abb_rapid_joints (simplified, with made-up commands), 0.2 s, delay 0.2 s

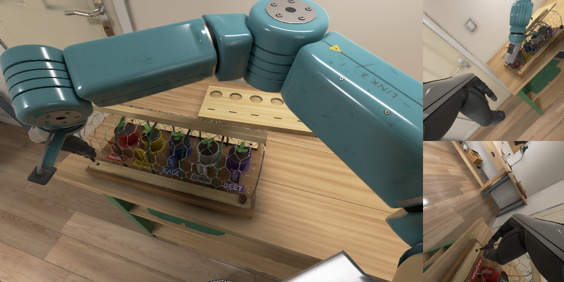R joints 114 -3 -93 90 65 -66 42, 508 151 92, 19 -13 -97, 58 82 0, 5, tips 15 32 124, 16 59 125, 6 45 63. L joints 115 84 -64 107 111 -88 -11, 448 382 239, 0 0 -100, -77 64 0, 15, tips 15 -25 124, 15 -68 125, 6 -43 74. Torso joints 174. Base. Head -20 50. Camera 201 -26 401, 60 -22 -77, -34 -94 0
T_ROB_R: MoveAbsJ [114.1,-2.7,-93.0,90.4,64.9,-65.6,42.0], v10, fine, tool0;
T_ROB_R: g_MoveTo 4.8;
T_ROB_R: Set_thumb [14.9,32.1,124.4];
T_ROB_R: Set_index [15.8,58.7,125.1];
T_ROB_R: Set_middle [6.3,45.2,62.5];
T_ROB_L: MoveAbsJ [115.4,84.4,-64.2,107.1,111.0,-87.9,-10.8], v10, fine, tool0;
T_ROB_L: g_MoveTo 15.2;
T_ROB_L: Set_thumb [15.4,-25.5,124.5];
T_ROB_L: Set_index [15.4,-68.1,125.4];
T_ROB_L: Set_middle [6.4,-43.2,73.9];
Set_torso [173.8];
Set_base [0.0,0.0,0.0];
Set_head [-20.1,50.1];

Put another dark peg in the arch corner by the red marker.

T_ROB_R: MoveAbsJ [113.6,-3.6,-93.2,88.7,66.3,-66.1,40.8], v40, fine, tool0;
T_ROB_R: g_MoveTo 0.0;
T_ROB_R: Set_thumb [15.4,39.1,122.7];
T_ROB_R: Set_index [16.8,52.1,123.4];
T_ROB_R: Set_middle [6.3,45.2,62.4];
T_ROB_L: MoveAbsJ [115.3,84.5,-64.3,107.1,111.0,-87.9,-10.8], v10, fine, tool0;
T_ROB_L: g_MoveTo 15.5;
T_ROB_L: Set_thumb [15.5,-25.6,124.5];
T_ROB_L: Set_index [15.8,-68.0,125.7];
T_ROB_L: Set_middle [6.4,-43.0,74.1];
Set_head [-20.0,50.1];
